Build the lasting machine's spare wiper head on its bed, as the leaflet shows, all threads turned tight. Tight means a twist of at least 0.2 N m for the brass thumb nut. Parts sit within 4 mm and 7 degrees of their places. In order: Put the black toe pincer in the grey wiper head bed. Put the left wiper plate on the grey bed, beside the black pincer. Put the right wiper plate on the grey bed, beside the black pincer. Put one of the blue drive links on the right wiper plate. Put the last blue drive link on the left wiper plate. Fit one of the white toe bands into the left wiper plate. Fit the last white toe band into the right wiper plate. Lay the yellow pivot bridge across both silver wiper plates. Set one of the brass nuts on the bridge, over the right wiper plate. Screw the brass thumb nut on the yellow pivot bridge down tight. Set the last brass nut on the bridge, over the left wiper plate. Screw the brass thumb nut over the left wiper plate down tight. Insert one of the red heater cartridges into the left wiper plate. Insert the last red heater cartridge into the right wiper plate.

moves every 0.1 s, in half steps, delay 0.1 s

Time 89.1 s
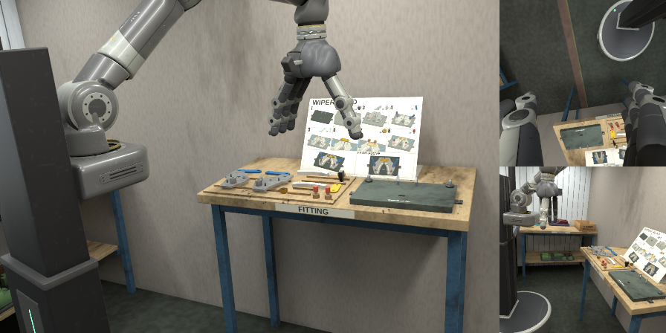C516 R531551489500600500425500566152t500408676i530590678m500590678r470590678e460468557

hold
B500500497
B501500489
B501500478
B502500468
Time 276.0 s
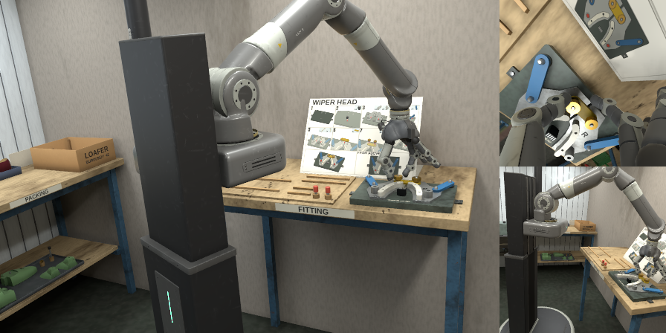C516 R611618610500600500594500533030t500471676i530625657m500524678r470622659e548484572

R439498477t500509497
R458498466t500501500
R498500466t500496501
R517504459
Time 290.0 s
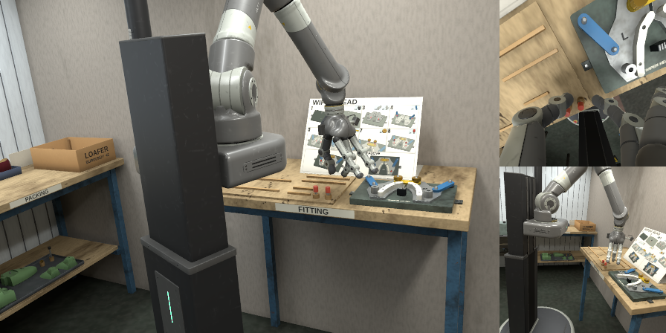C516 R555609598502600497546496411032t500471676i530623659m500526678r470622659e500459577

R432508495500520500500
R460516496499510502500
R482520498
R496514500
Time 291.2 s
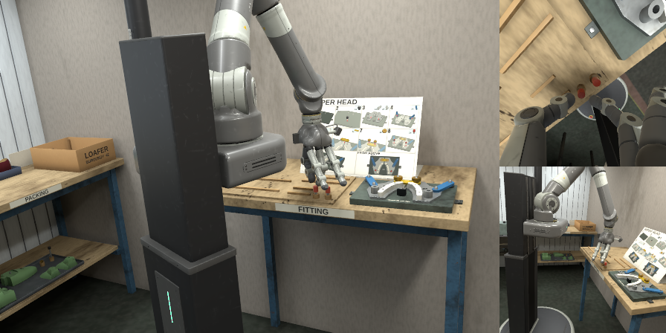C516 R542616597501600496533496406024t500474675i530621660m500521677r470621660e497461581

R501524498t500499501i500505496m500503502r500505496
R500516500i500505496m500510504r500505496
R500512500t500493503i500504496m500512505
Rt500496501m500505501
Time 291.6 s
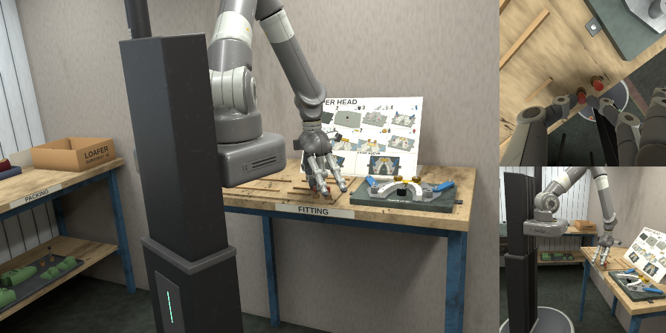C516 R542620596501600496533496406022t500476675i530624658m500521678r470623658e500463583

Rt500499500m500501500
hold
hold
Rt500504500m500495500
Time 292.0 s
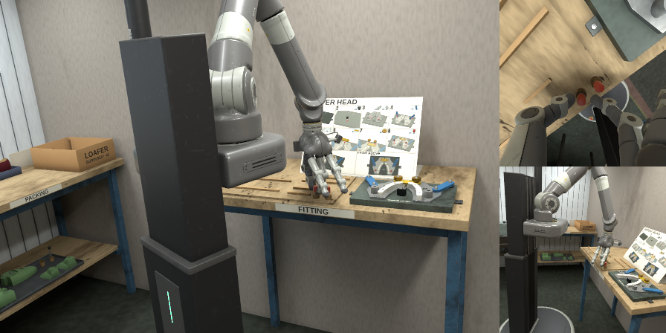C516 R542621597501600496533496406027t500474676i530625657m500524678r470625657e500463583

Rt500505500m500494500
Rm500494500
Rt500505500m500494500
Rt500505500m500494500
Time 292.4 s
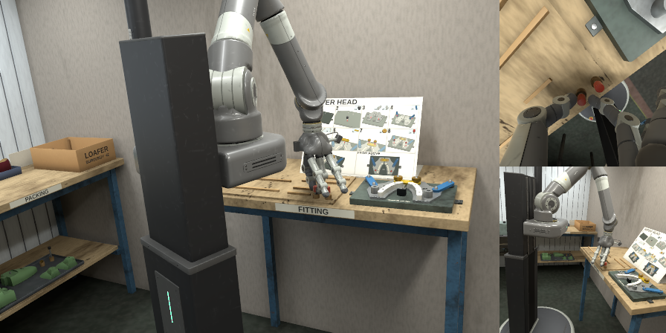C516 R542620597501600496533496406016t500478676i530625657m500518678r470625657e500463583

Rt500505500m500494500
Rt500505498i500499501m500490496r500499501
Rt500517492i500494505m500472485r500496504
Rt500528485i500493506m500457473r500493506
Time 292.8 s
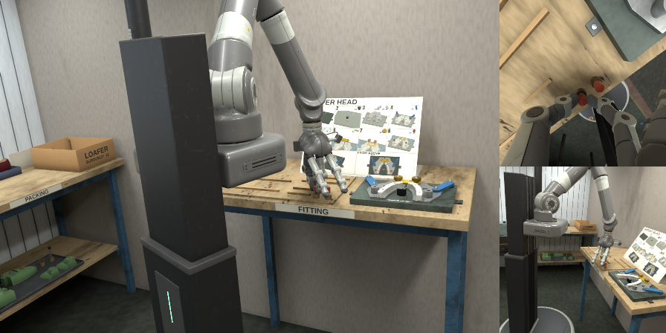C516 R542620597501600496533496406010t500481676i530623658m500514678r470624658e500463583

Rt500531482i500492506m500454469r500491507
R500498500t500531483i500492506m500454469r500490507
R500490500i500492506r500494505
R500478500t500530484i500492505m500453469r500498501
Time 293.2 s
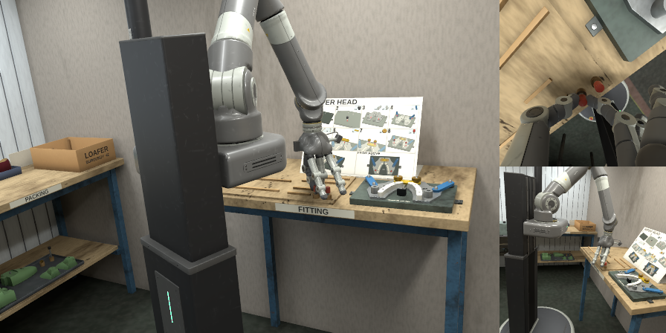C516 R542620597501600496533496406008t500483675i530613666m500514678r470608670e499463582

R498462499i500492505
R500444500i500492505r500499501
R499424497i500492505r500495503
R500406496i500492505
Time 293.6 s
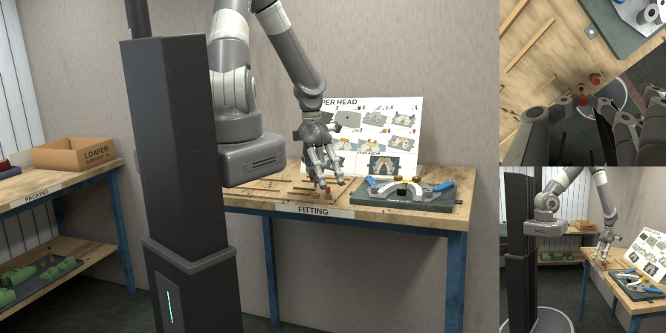C516 R542607596501600497533496406008t500483675i530604672m500514678r470608670e493456575

R504396486i500492504r500497501
R509400470r500497501
R522430440r500496502
R538464418i500498501r500494503
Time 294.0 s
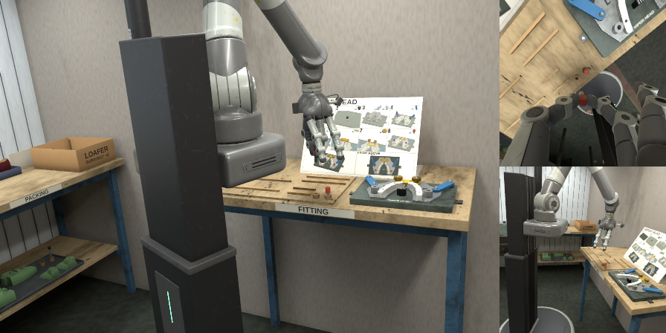C516 R544587589501600497533497406008t500483675i530596676m500514678r470602673e488445556

R568486423
R592496442
R605502470500502500500r500497501
R610502495
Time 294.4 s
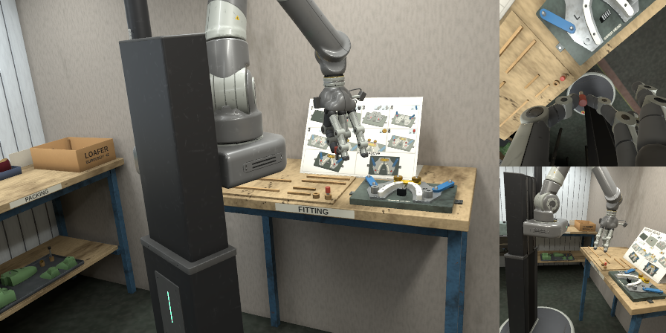C516 R563586577501600497532497405008t500483675i530595676m500514678r470597675e497445556

R607508518
R598520536
R570554535
R542582524
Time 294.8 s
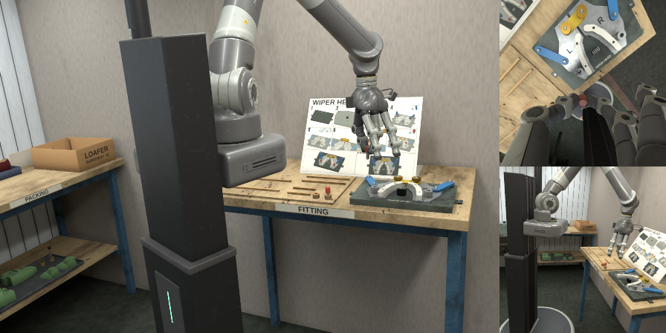C516 R583592582500600497532497405008t500483675i530595676m500514678r470595676e511456570

R520584510
R505572503
R497550501
R497530501
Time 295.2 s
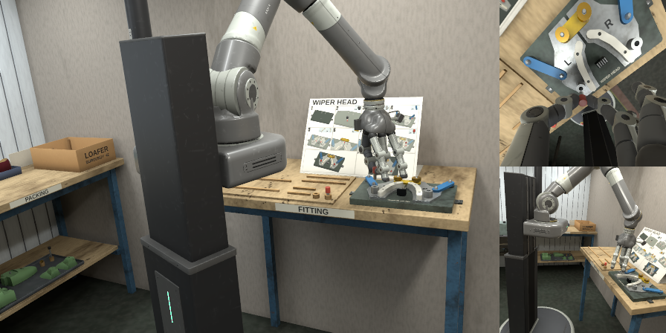C516 R586607584500600497532497405008t500483675i530595676m500514678r470595676e519465577

R498514499
hold
hold
hold
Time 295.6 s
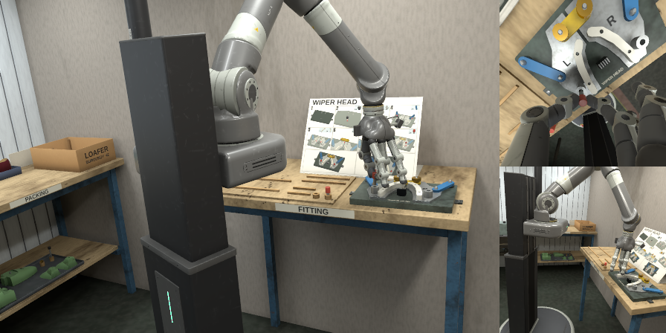C516 R586609584501600497532497405008t500483675i530595676m500514678r470595676e520466577

hold
R501502503497498498500
R500502504492498495500
R497502505490500494500
R498502503491502492500
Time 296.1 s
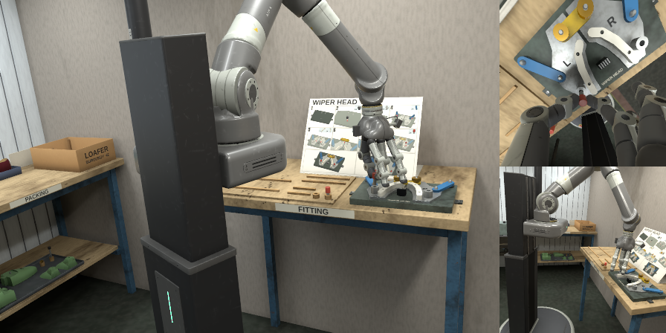C516 R586610584504600493533492406008t500483675i530595676m500514678r470595676e517467581

R499506502
R500510500498500499500
R500510500
R500510500
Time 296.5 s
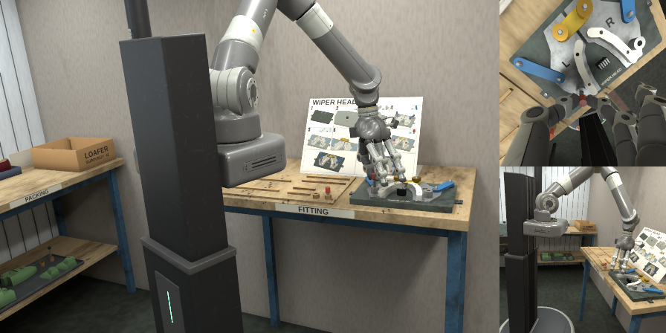C516 R585611585506599490532488406008t500483675i530595676m500514678r470595676e516469583

R500510500
R500512500
R500512500
R500514500
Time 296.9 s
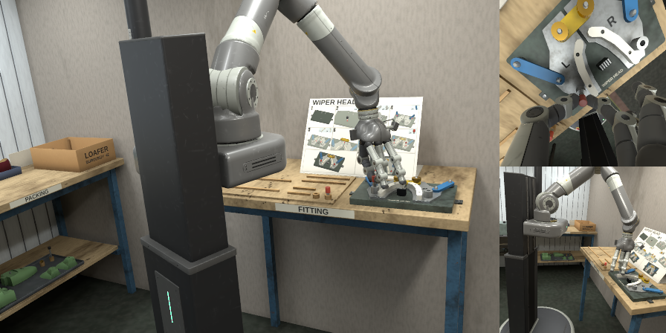C516 R585613585506599490532488406008t500483675i530595676m500514678r470595676e516470584

R500516500
R500518500
R500518500
R500516500
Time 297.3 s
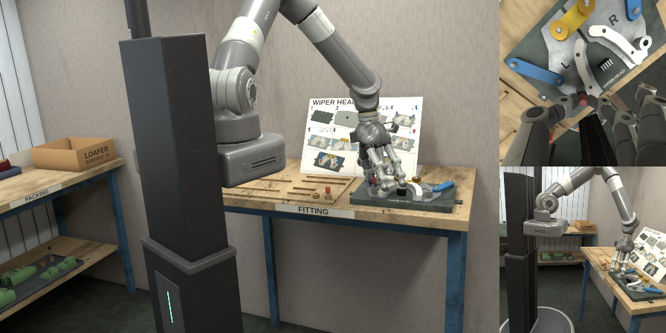C516 R586615585506599490532488406008t500483674i530595676m500515678r470595676e517471584

R500516500
R500518500
R500518500
R500520500t500529485r500499500
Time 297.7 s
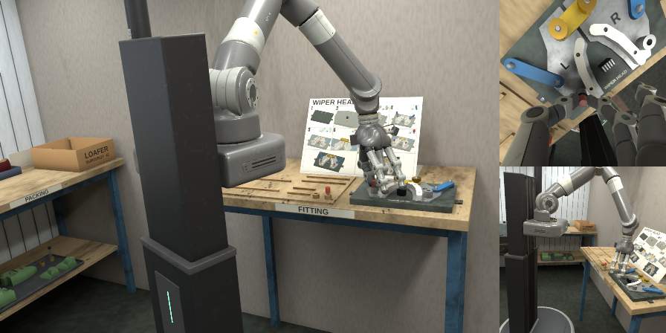C516 R586616585506599490532488406008t500483674i530595676m500515678r470595676e518472585

hold
R498520499
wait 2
R500516500t500515494m500473488
R500510500t500499500m500499500
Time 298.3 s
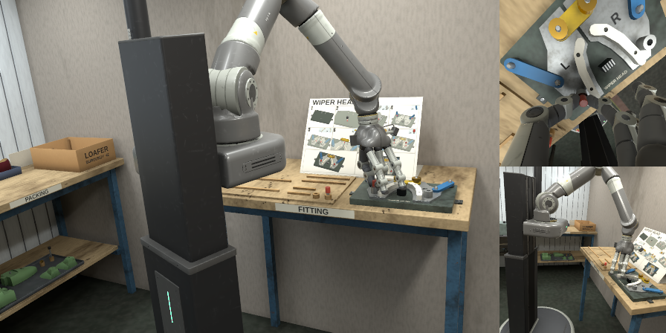C516 R586616585507599490532489406008t500484674i530595676m500515678r470594676e518472585

R498506499t500498500m500501500
R498502499t500497500m500501500
Rt500497500m500502499
R501498498t500494501i500509496m500505500r500509496
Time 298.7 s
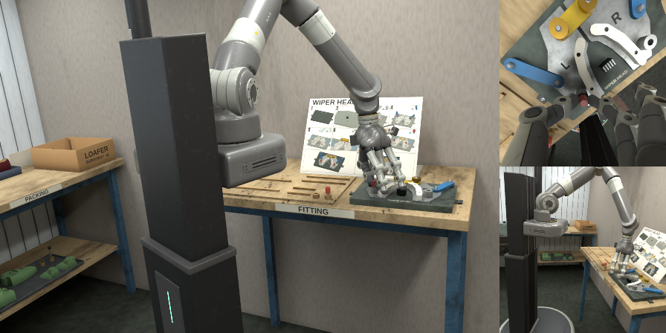C516 R585616585506599490532488406014t500481674i530595676m500519678r470594676e518472585

R501488498t500492501i500517491m500506499r500516491
R497476501t500494501i500521487m500504500r500517491
R483464504t500498501i500518487r500516490
R467458507502500501500i500512491r500513491
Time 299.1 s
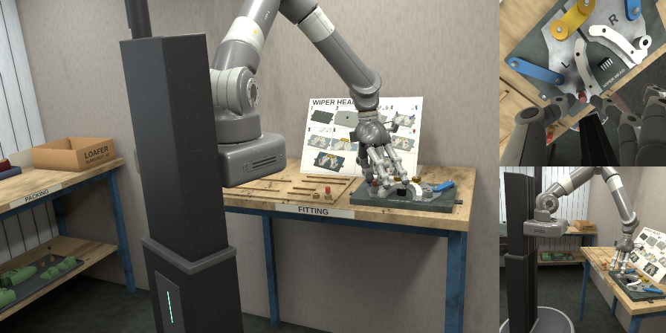C516 R584612585506599490532489406026t500474675i530615665m500523678r470613666e515469583

R438472512503500502500t500500501i500508493r500511491
R413490518504500505500i500505496r500508494
R401498522504500505500r500505496
R399502524506500506500
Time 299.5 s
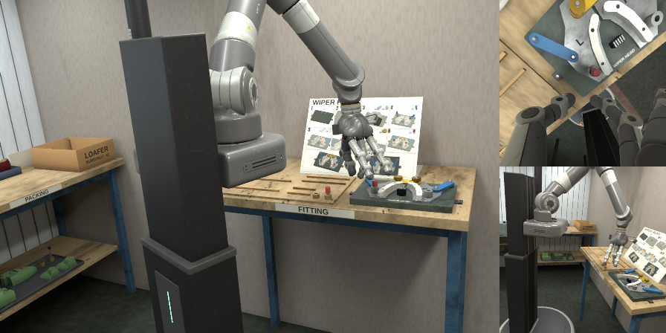C516 R567608589504600493532492406026t500474676i530624657m500524678r470624657e504461579

R413508518
R432514514502500504500
R460522507502500504500
R483524504
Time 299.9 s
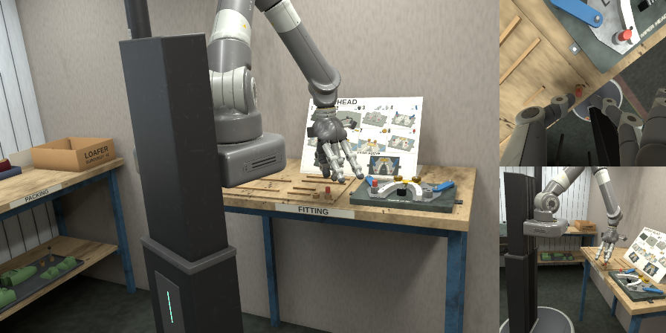C516 R551611592502600496532495406026t500474676i530624657m500524678r470625657e499459578

R497516501
hold
hold
hold
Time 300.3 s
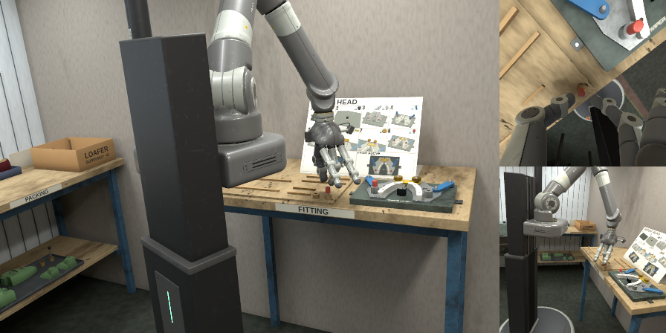C516 R551613592501600496533496406026t500474676i530624657m500524678r470625657e500460579

hold
hold
R500510500
R500520500
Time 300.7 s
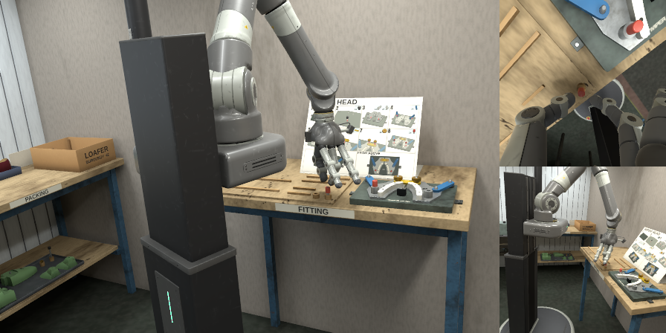C516 R551613592501600496533496406026t500474676i530624657m500524678r470625657e500460579

R503526499
R501528498501500498500
R500524500
R500516500
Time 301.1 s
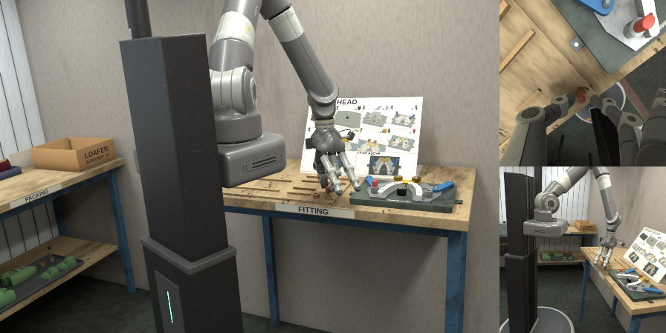C516 R551619592501600496532496405026t500474676i530624657m500524678r470625657e503463581

R500508500
hold
hold
Rt500505500m500496500
hold
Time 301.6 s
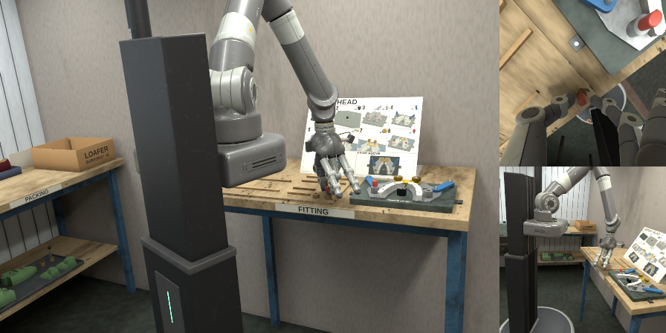C516 R551620592502600496532496405026t500474676i530624657m500523678r470625657e504464582

Rt500505500m500496500
Rt500505500m500496500
Rt500505500m500496500
Rt500505500m500496500
